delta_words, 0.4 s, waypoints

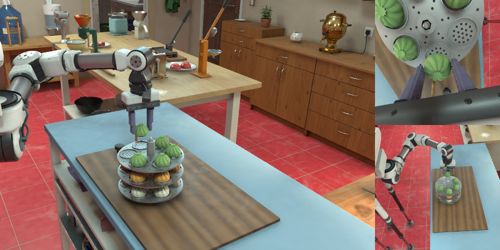R -130 503 1113, 0 100 -1, -86 0 -52, 47. Base. Camera 706, 1 40 92, 100 -4 0

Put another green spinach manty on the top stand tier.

R left 1 down 34 near 1 tipaway 0 close 3 B500500500
